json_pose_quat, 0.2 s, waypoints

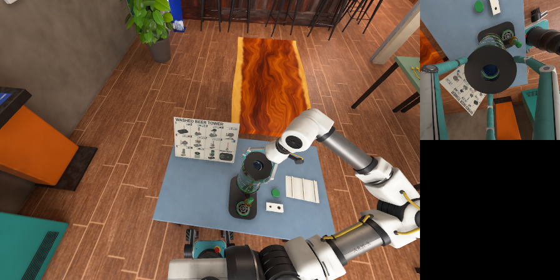R 411 -226 415, 11 16 -98, -55 83 7, 120, tips 0 -65 199, 59 34 200, -58 34 200. Base. Camera 108 -12 1114, 53 0 -85, -2 -100 -1
{"arm": {"position": [0.411, -0.226, 0.415], "rotation": [0.075, -0.285, 0.954, 0.060], "gripper": 0.120, "thumb": [0.000, -0.065, 0.199], "index": [0.059, 0.034, 0.200], "middle": [-0.058, 0.034, 0.200]}, "base": [0.000, 0.000, 0.000]}

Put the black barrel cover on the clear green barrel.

{"arm": {"position": [0.413, -0.224, 0.413], "rotation": [0.043, -0.286, 0.957, 0.033], "gripper": 0.106, "thumb": [0.000, -0.047, 0.199], "index": [0.031, 0.019, 0.199], "middle": [-0.031, 0.020, 0.199]}}
